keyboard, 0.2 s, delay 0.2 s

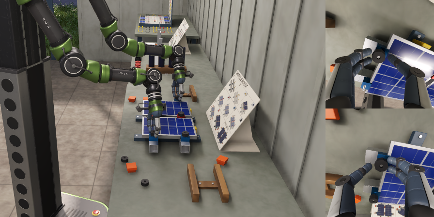R -4 741 1400, -1 100 0, -30 0 95, 34, tips 0 -26 145, 12 25 147, -12 25 147. L 119 741 1832, 0 100 0, 32 0 -95, 36, tips 0 27 145, 12 -26 147, -12 -25 147. Base. Camera 845, 2 41 91, 100 -5 0

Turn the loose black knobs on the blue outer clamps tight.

L> f1 w1 x1
